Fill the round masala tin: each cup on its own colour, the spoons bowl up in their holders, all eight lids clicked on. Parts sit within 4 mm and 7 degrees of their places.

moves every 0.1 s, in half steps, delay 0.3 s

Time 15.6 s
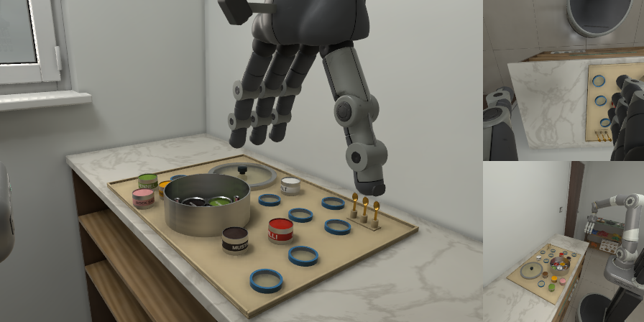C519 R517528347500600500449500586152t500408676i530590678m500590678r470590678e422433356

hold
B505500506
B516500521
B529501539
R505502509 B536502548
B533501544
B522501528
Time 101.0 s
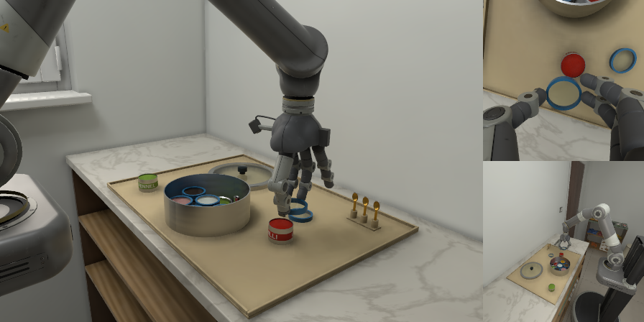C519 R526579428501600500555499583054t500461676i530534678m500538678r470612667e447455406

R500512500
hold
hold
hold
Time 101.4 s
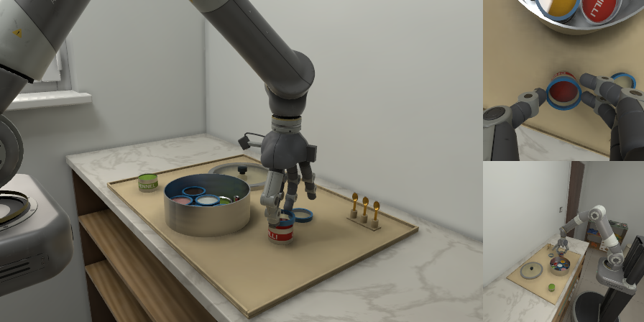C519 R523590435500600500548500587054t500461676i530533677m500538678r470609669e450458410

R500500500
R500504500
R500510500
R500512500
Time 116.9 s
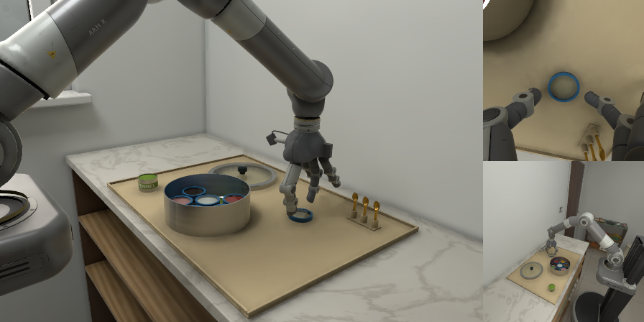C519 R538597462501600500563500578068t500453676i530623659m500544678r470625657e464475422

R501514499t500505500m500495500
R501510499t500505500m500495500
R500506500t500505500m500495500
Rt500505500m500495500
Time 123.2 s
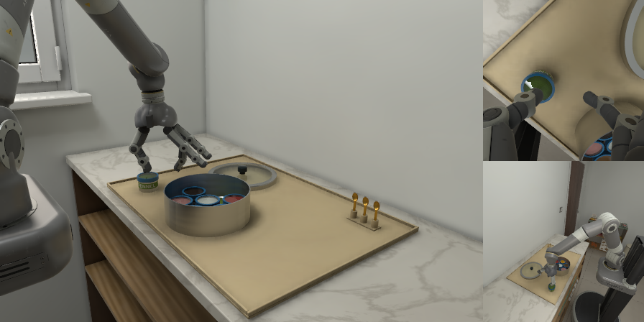C519 R447589503508600499599492493063t500456676i530624657m500542678r470620661e407460434

R501528499r500505496
R503528500t500498501
R503522500
R501504499t500497502
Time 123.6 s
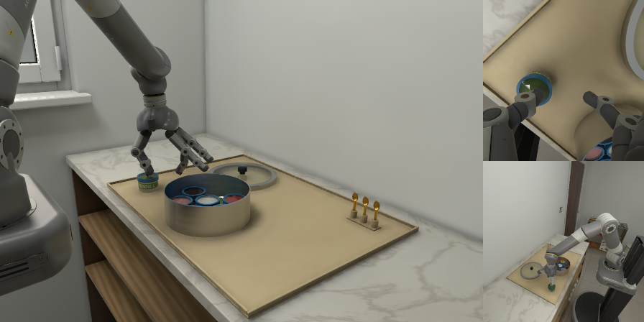C519 R447591503507600500600493493062t500457675i530624657m500542678r470621661e408461435

R497484500
R473476503492500497500t500497502
R449478506487500504500t500500501
R446504509487502506500t500501500
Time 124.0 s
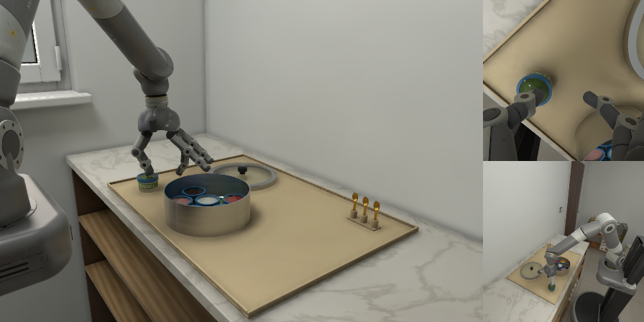C519 R448591503506600500600494493063t500456675i530624657m500542678r470624657e409461434

R456524508487502506500
R476520503491500505500
hold
R500500497
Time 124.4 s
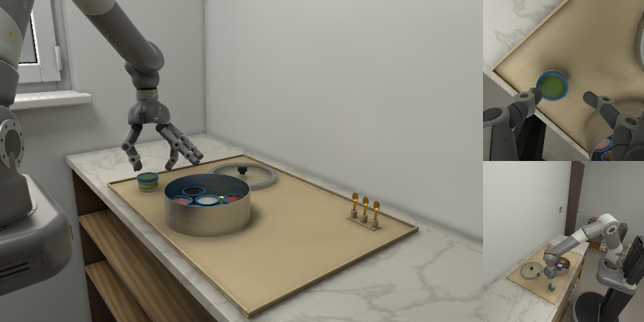C519 R439588504504600492600496493065t500454677i530624657m500542678r470624657e405462436

hold
R500502500m500501500
R500510500
R499520499
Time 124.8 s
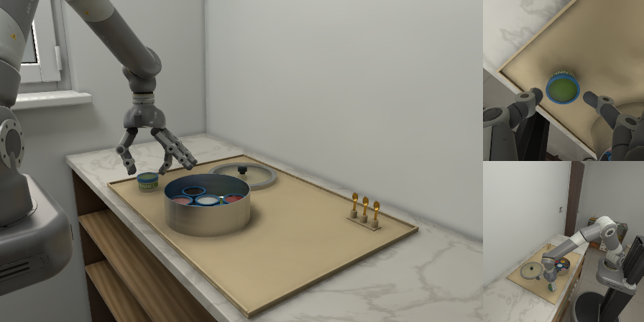C519 R436591504502599488600497493064t500455676i530624657m500542678r470624657e405464438

R499520499
R500512500t500505500m500496500
R501506499m500495500
R501504499t500505500m500495500
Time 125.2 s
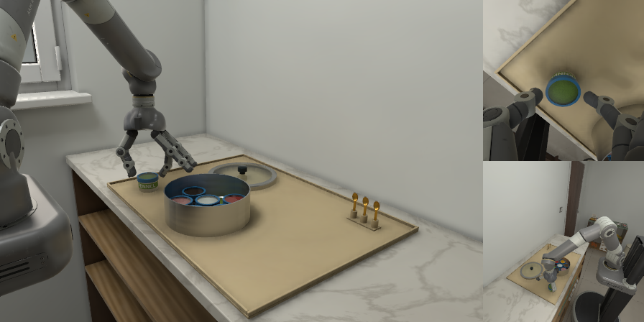C519 R435594504502599488600498493064t500455676i530624657m500543678r470624657e405465440

Rt500501500m500499500
Rt500503499i500497503m500496499r500498502
R500500500i500493506r500496503
Rt500503499r500495504
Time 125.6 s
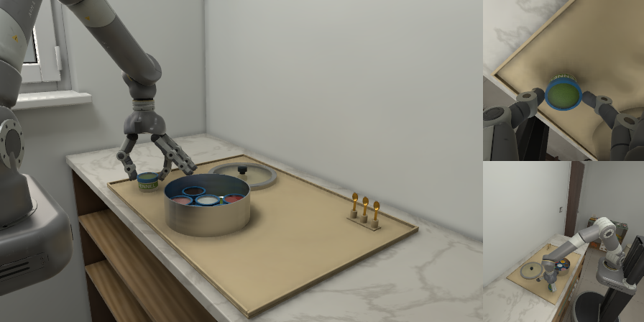C519 R435595504502599489600498493057t500459676i530624657m500539678r470624657e405465440

R500496500i500496503r500496504
R501472499i500496503m500496500r500493505
R507442496500502500500i500496503
R531418483500508500500
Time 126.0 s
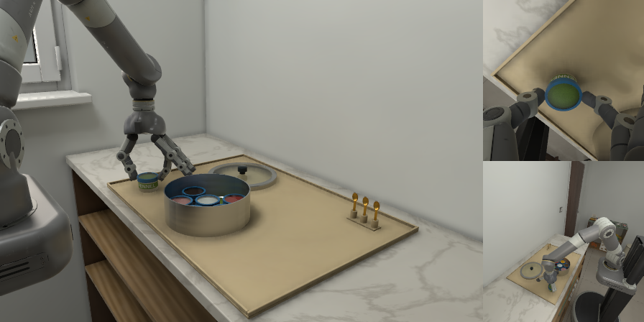C519 R435595504502599488600498493056t500459676i530619662m500539678r470620661e405466440

R557412470500512500500i500497502r500498501
R583430457500518500500
R600456447500522500500
R609478442499522501500
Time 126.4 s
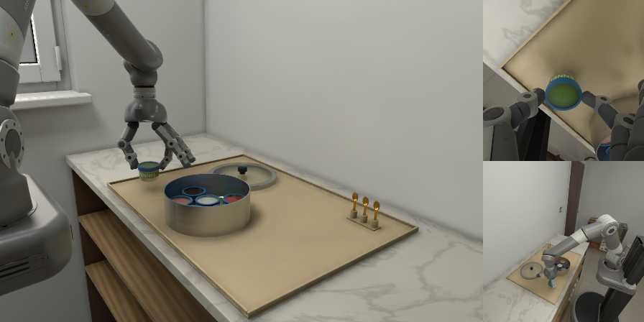C519 R438584503502599489600497490056t500459676i530615665m500539678r470614666e406461434

R612490442499522501500
R612498442499522499500
R608502443499520499500
R593506451499514499500
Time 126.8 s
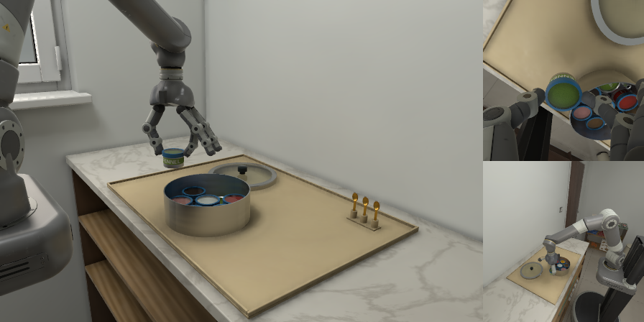C519 R463573490499599489596498473056t500459676i530613666m500539678r470612666e415456427

R570510464500510500500
R536506481
hold
R500498500
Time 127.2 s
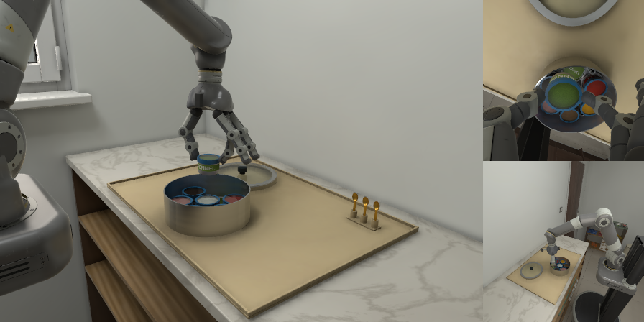C519 R485574479498599489592498461056t500459676i530613666m500539678r470613666e424458428

hold
R500500500
hold
hold
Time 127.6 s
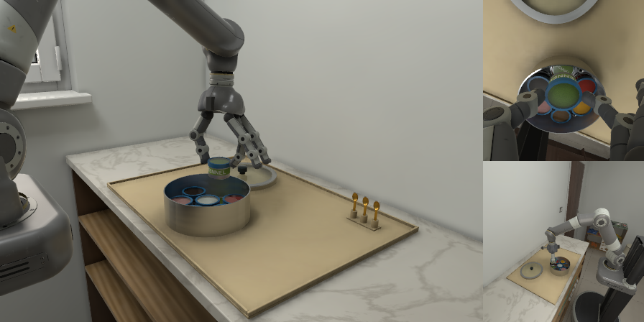C519 R488574478497599489591498460056t500459676i530613666m500539678r470613666e425458428

hold
R500502500
R501514499
R501528499
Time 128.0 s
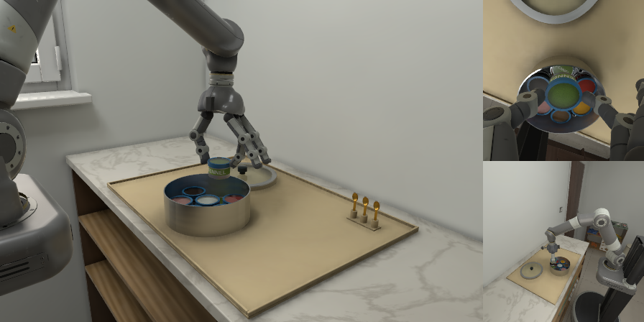C519 R488574478498599489591498460056t500459676i530613666m500539678r470613666e425458428

R501540499e500516521
R500546500e500518524
R500546500e506516519
R501542499e509514516
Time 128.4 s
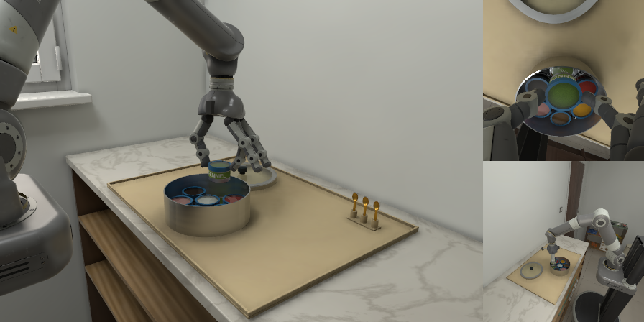C519 R488579477498599489591498459056t500459676i530613666m500539678r470613666e425460430

R501532499e505510512
R500522500t500502500m500497499e502508509
R500510500t500501500m500499500e501504504
R500502500t500499500m500501500
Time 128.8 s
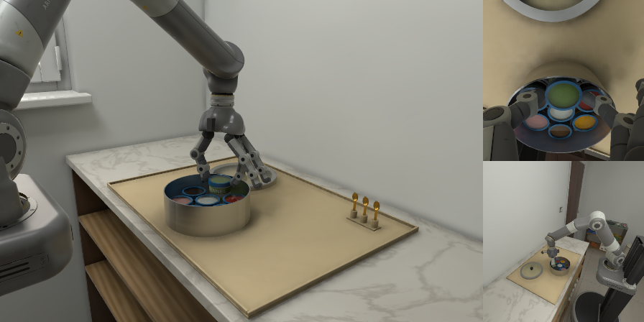C519 R488588477497599488591498460056t500459676i530613666m500539678r470613666e427463434

Rt500498500m500501500
hold
hold
hold
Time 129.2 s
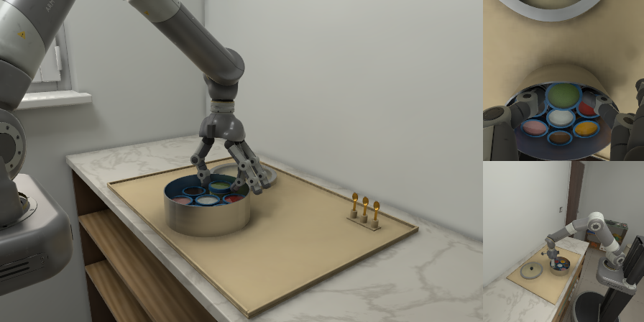C519 R488591477497599489591498460057t500459676i530613666m500540678r470613666e427464435

R499468501t500504500i500512490m500495500r500512491
R504436499499500499500t500512500m500488500
R530438492499492499500m500488500
R562464488497480500500t500512500i500504497m500487500
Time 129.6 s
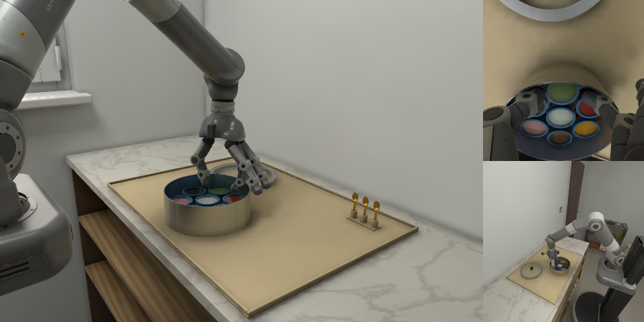C519 R488590477497599489591498459058t500459676i530613666m500540678r470613666e426463434

R593488483493470501500t500512500m500487500
R610502479492462500500t500502500m500498499
R616506476490456498500t500503499i500495504m500495498r500497503
R614506477492454497500t500503500i500499500m500496500r500501500
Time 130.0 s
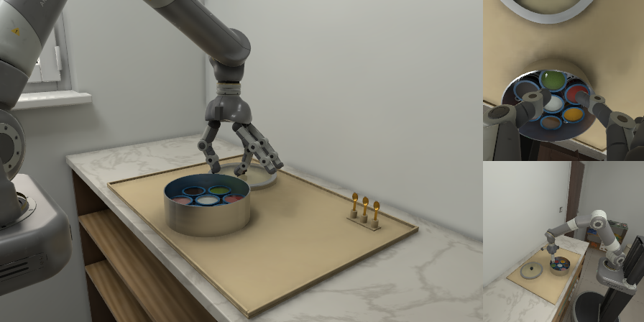C519 R498579476499599487595497469031t500471676i530625656m500525678r470624657e431463432

R614508477492452497500t500504500i500501499m500496500
R614508477493450495500t500504501m500498501
R614506477493450493500t500500501m500499500
R614506477493452493500t500502499i500496504m500496499r500499501
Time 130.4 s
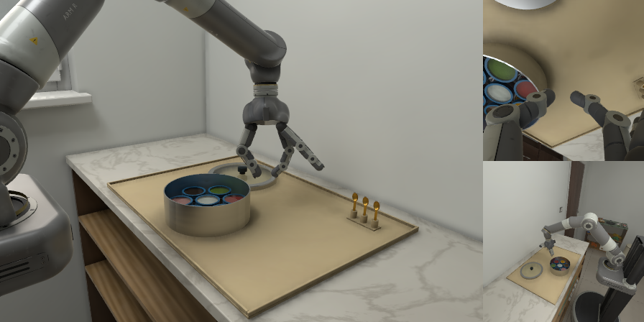C519 R523580471506598481600495503020t500476675i530623658m500519678r470624658e446472435

R614506477493454493500t500502500i500500501m500499500r500501499
R612508477496460493500t500503499i500498502m500497499r500499500
R597506479499468493500i500497502r500498502
R577504484500478494500t500501500i500501499m500501500r500503497
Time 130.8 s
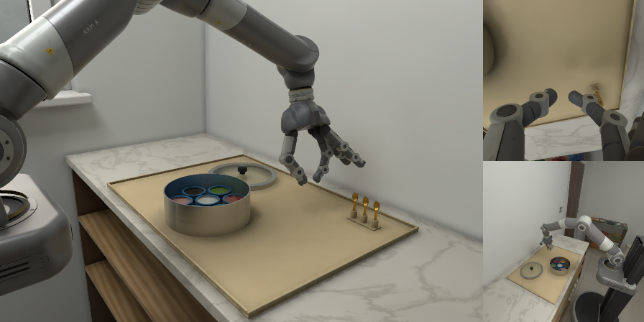C519 R546581467515597479593493537016t500478676i530625657m500517678r470624658e456479434

R544500492499488496500m500502501r500505496
hold
hold
hold
